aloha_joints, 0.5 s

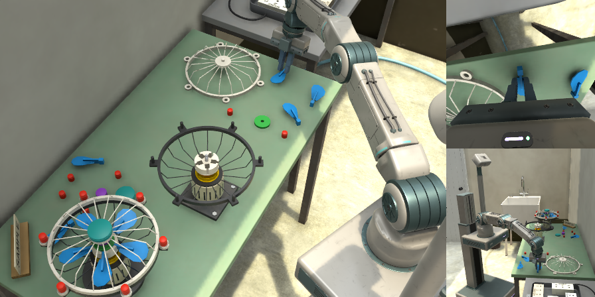R joints 25 74 7 32 4 84 -131, 709 -223 26, -8 25 -97, -95 -31 0, 13. Torso joints 481. Base. Camera -208 715 1199, 51 -38 -77, -61 -79 0
[0.428, 1.290, 0.127, 0.560, 0.078, 1.466, -2.288, 0.12, 0.481, 0.000, 0.000, 0.000]

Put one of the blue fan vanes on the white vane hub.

[0.428, 1.290, 0.127, 0.559, 0.078, 1.467, -2.287, 0.02, 0.481, 0.000, 0.000, 0.000]
